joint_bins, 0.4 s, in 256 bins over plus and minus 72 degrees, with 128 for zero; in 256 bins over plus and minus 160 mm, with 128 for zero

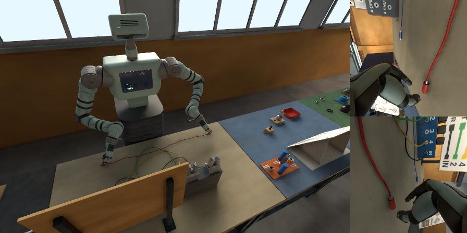R joints -7 29 -38 125 2 -115 66, 297 -284 44, -3 -65 -76, 100 -5 0, 15, tips 13 20 105, 13 58 105, 6 37 62. L joints -16 58 -26 124 9 -88 67, 286 444 43, -1 67 -75, -100 -2 0, 14, tips 13 -20 104, 13 -58 105, 5 -37 63. Torso joints 344. Base. Camera 957 -119 863, -71 30 -64, 37 93 3

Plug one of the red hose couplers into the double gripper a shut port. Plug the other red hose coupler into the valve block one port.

129 128 125 119 125 133 133 47 128 128 128 128 128 128 128 128 128 130 124 123 120 121 133 129 46 128 128 128 128 128 128 128 128 128 128 128 128 128
